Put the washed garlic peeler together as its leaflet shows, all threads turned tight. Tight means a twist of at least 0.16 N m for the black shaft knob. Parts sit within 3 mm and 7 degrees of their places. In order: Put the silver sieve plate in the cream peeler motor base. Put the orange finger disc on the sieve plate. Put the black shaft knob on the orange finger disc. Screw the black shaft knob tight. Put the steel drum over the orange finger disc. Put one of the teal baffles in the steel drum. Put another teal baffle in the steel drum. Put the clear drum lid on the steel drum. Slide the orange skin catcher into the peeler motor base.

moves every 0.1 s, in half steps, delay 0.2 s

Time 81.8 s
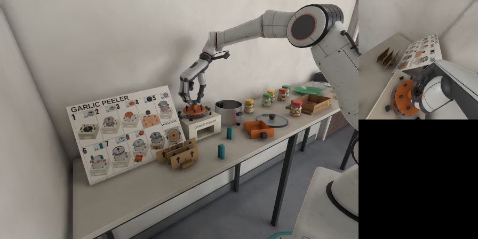C525 R512573458500600500407500464023t521543676i534588678m509589679r486557594l470555584e591501385

R501498498500552502500t501508498i499495498m500493498r500500496l500500496
R501498498502568501500t501507498l501501496
R503496497502574500500t501509497r500500496l501501496
R501496498502570501500t502511497i499494498m500494498r500500496l501501496
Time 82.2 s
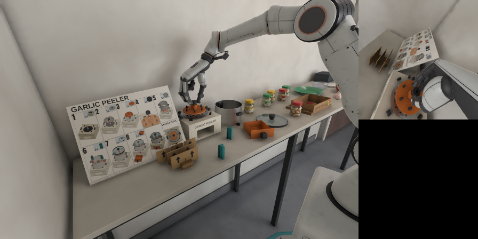C525 R512573458500600499401500484021t521545676i534587678m509588678r486557593l470556583e594496380

R501496498502560501500t502512497i498493498m500493498r500500496
R501496498502554501500r500501496l500501497
R501496498502552500500r500501496l500501497
R501496498502550500500r499501496l500501497
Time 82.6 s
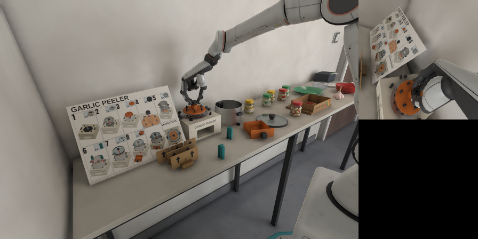C525 R512573458500600499406500535020t521546676i534586678m509588678r486557587l470557578e599488367

R501496498502548500500r499501496l500501497
R501496498501546498500
R501496498501546498500m499493497r500502498l500501498
R501496498501548498500
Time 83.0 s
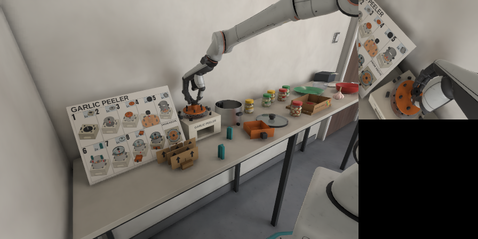C525 R512573458499600499426500567020t521546676i534586678m509588678r486558582l469558574e601485359

R501496498501550498500
R500496498501552498500m500493497r499502499
R500496498501552498500
R501496498501560498500
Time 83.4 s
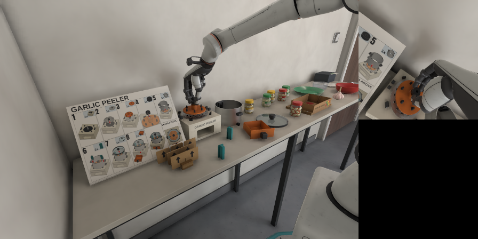C525 R512573458500600499455501589019t521546676i534587678m508587678r486560580l469559572e600485357

R500496498500570498500
R500496498500580498500
R500496498500584498500
R500496498499584496500
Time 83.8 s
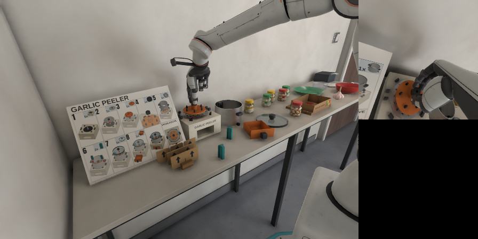C525 R512573458499600499500501600019t521546676i534586678m508587678r485561579l469559572e594487358

R500498498499582496500
R500498498497580497500
R502496500498572499500
R502498500498562499500
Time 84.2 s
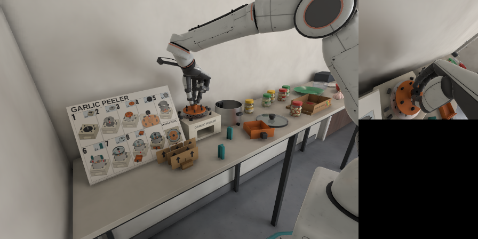C525 R512573458499600500559500581019t521546676i534586678m508587678r485561579l469559572e579496366

R501498498498544499500
R501498498498520499500
hold
hold
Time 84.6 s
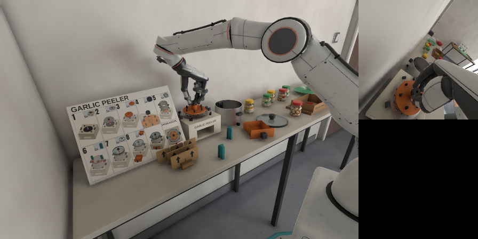C525 R512573458500600501588500547019t521546676i534586678m508587678r485561579l469559572e567508375

Rt501509497i499494498m500496498
R501498498498498500500t500503499i500498499m500499499
Rt500499500i500501500m500501500
R501496498500492500500t500499500i500501500m500501500
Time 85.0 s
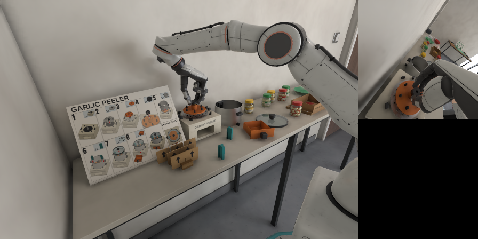C525 R512573458500600500589500545020t521546676i534586678m508587678r485561579l469559572e566510376

R501496498500470500500t500498500i499502500m500501500
R503496497500448500500t500498500i500502500m500502500
R503498497500432502500t500495500i500506500m500505500r500499502l500499502
R501498498502426501500t500495500r500500505
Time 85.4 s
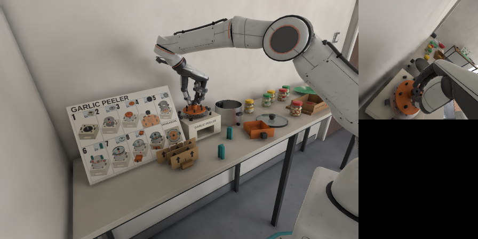C525 R512573458501600499581500559024t521543676i534589678m508589678r485561579l469559572e569506374

R501496498502420501500t500497500r500497508l501497507
R504496499500414502500i500501500r500499504l501499504
R506496499501414504500m501500500r501496506l501498507
R504498499503416503500r500498507l501499506
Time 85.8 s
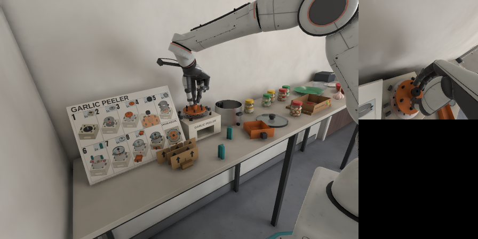C525 R511573458502600499536501593034t521539676i534595678m508594678r485559586l469557577e582493364

R504496499503422503500r500499506l501499506
R504496499501432504500
R504496501501444504500
R504498501501450504500
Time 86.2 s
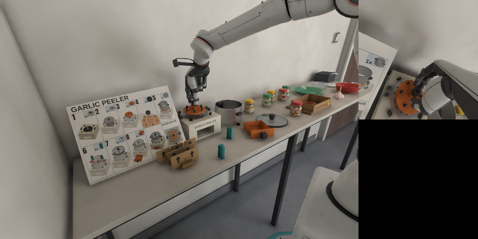C525 R512573457502600499470501595034t521539676i534595678m509594678r486557593l470555584e598485357

R504498501500452502500
R504496501500452502500
R504498501500454502500
R504498501499454502500
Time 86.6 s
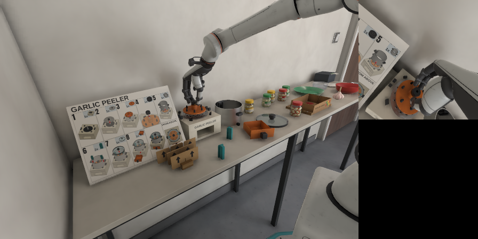C525 R512573458502600500441501580034t521539676i534595678m509594678r486557593l470555585e600485357

R502498501499454502500
R502498501499450502500
R502500500499448502500
R502498501499446502500
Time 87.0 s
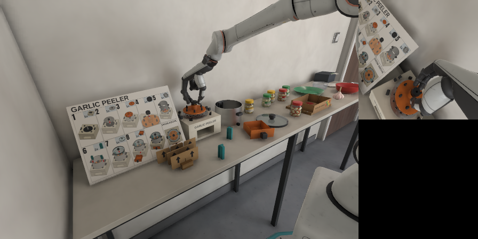C525 R512573458501600500416501555034t521539676i534595678m509594678r486557593l470555585e601486361

R502498501499442502500
R502500501498432500500
R502500500498426500500
R502500500498428500500
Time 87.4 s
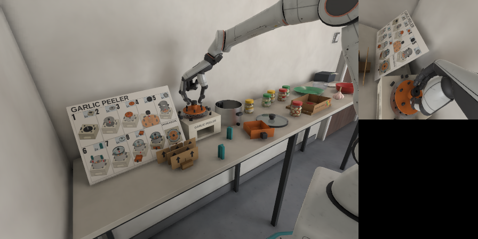C525 R512573458501600501400500508034t521539676i534595678m509594678r486557593l470555585e597491372

R502500500498438500500
R502500500496458501500
R502500500496484499500
hold
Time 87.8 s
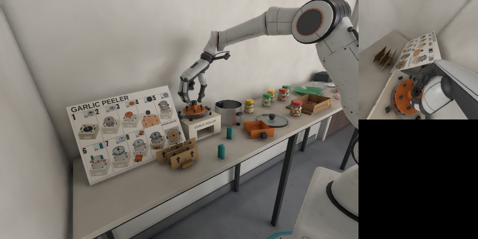C525 R512573458499600501406500466034t521539676i534595678m509594678r486557593l470555585e593498383

hold
Rt500502500i500496500m500497500
R502498500500502500500t500504500i500494500m500495500
Ri500494500m500495500
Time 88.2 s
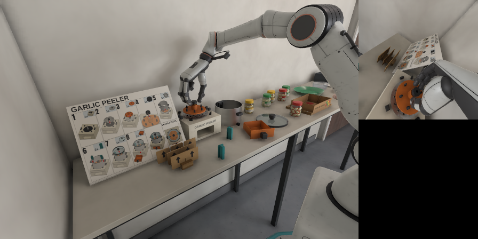C525 R512573458500600500407500463034t521539676i534594678m509594678r486557593l470555585e591501386

R501498498500502500500t500504500i500494500m500495500
R501498498500504500500i500499500m500499500
R502498500500508500500t500503500
R502498500500528500500t500504500
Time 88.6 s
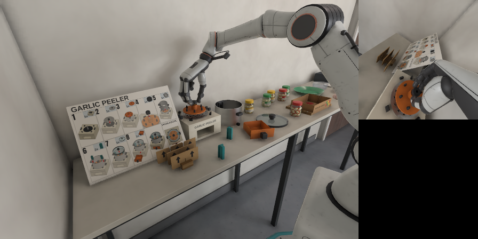C525 R512573458500600500407500464023t521543676i534588679m509589678r486557593l470555585e591501385

R501498498500552500500
R501496498502566501500t501502499i499496499m500497499
R501498498502572501500t502507498i499492498m499495498r500500497l501501497
R501496496502570501500t503513496i498490497m499492497r500500496l501501496
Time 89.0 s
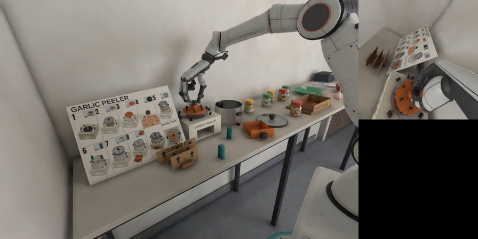C525 R512573458501600499400501491023t520546677i534590679m509589678r486557593l470555585e594496380

R501496496502562501500r500500496
R501496498502554501500t503514496i498491497r500500496l501501496
R501494498502552500500i498490497r500500496
R501496498502550500500m500495498r500501496l500501497
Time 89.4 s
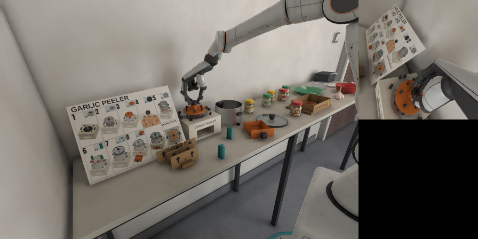C525 R512573458500600499408501539020t521546676i534588678m509586677r486557589l470557581e599488367

R501496496504548499500r500501496l500501497
R499494496504546499500
R500496498502546500500r500501496l500501497
R500496498500546500500
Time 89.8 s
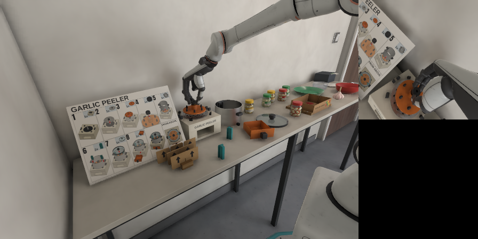C525 R512573458500600499429500570020t521546676i534588678m509587677r486558584l470558576e601485359

R499496496501548498500r499501497l500501497
R500496498501550498500
R500496498501552498500r499502498
R500496498500560498500
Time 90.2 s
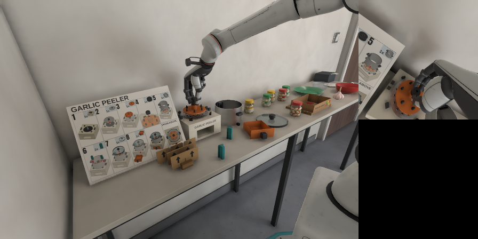C525 R512573458500600499458501591020t521546676i534588678m509587677r486559580l469559573e600485357

R500496498500570498500
R500496498501578498500
R500496498501584498500
R500496498500586498500
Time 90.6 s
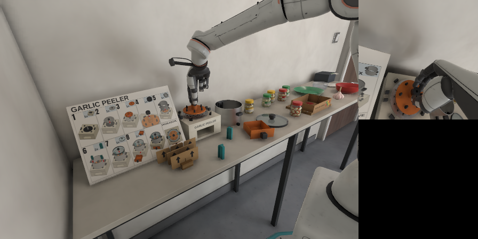C525 R512573458499600499506501600020t521546676i534588678m509586677r485560579l469560572e594487358

R500496498498582499500
R500496500497580497500
R500496500497572497500
R500496500500562498500
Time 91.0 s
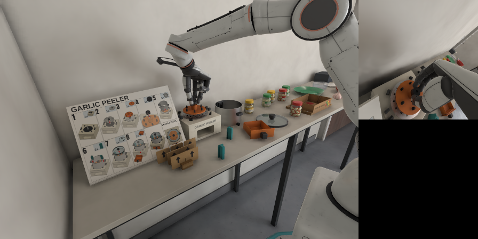C525 R512573458499600500563501577020t521546676i534588678m509586677r485560579l469560572e580495365

R502496500498546499500
R501498498498524499500
hold
R501496498t502511497i499491498m500497499r500501500
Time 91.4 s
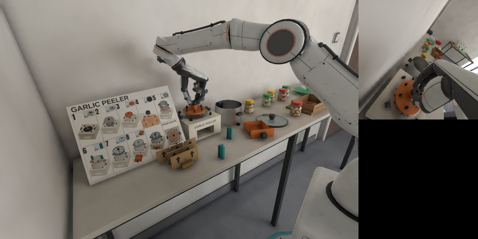C525 R512573458500600500589500545020t521546676i534588678m509586677r485560579l469560572e567508375

Rt502510498i499492498
Rt501505499i499495499m500498500
R502498500500498500500t500501500i499500500m500499500r500499500
R502498500500496500500t500499500i499501500m500500499
Rt500499499i500501499m500502499
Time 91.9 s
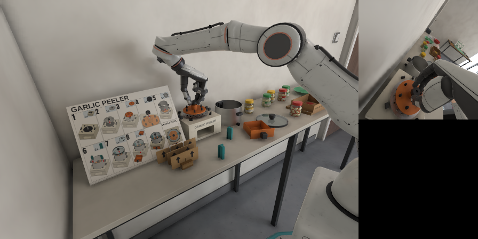C525 R512573458500600500590500545020t521546676i534588679m509587678r486561579l469560572e566510376

R502498500500486500500t500498499i500502499m500502499
R502498500500462502500t500498500i500502500m500503500
R503496497500440502500t500495500i500505500m500506500r500499502l500499502
R503496497500428502500t500496501i500503500m500506501r500498509l501497507
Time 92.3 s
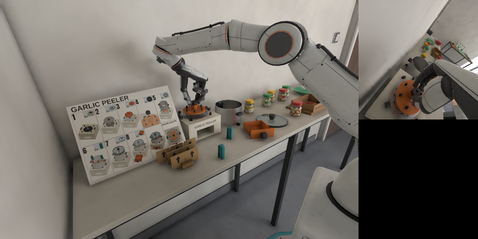C525 R511573458501600499585500553025t521544676i534591678m509589677r486560580l469559572e570505373

R501496498500422502500m500503501l501498505
R503496497502418501500r500499505l502497505
R503496497502414501500r500500503l501498504
R504496499503414503500t501500500r500500503l501498504
